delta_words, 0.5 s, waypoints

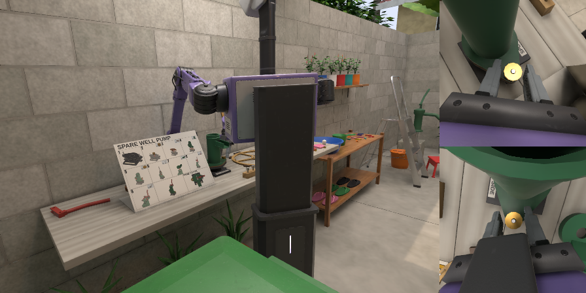R 2 400 1445, -20 90 -40, -90 0 44, 39. L -113 400 1348, 72 69 2, 3 0 -100, 39. Base. Camera 1282, -1 23 97, 100 5 0

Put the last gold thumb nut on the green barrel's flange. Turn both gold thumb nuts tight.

R left 2 away 2 cw 35 close 22 L right 1 up 1 away 1 cw 35 close 22 B500500500
